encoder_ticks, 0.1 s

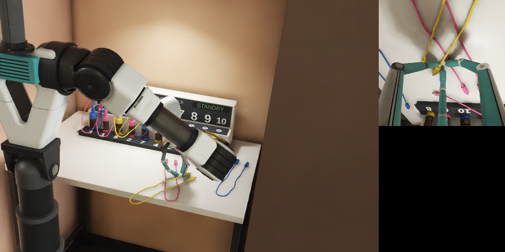R joints 14 55 -44 125 34 -94 3, 440 -340 16, 17 -19 -97, 66 75 -4, 17, tips 0 -16 198, 14 7 197, -9 8 197. Torso joints 494. Base. Camera -886 -646 864, 88 19 -43, 25 -97 8
2213,2676,1552,3467,2430,981,2083,17,0,-16,198,14,7,197,-9,8,197,494,0,0,2048

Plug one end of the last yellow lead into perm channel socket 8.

2212,2677,1553,3466,2430,983,2083,47,0,-30,199,26,15,200,-25,15,200,494,0,0,2048
